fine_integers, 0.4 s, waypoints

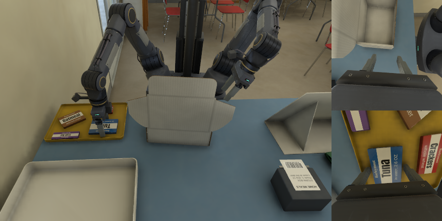R 503 -343 19, 0 1 -100, -98 -17 0, 97. L 420 157 175, 1 -44 -90, -100 -4 0, 60. Base. Camera 1157 -13 665, -77 -8 -63, -11 99 1
50314,-34267,1940,-24044,20149,44,9738,41972,15705,17476,20034,-19337,4668,5963,0,0,0

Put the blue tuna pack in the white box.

50292,-34278,1795,-24039,20153,27,9138,41974,15700,17468,20034,-19338,4667,5963,-9,0,-3
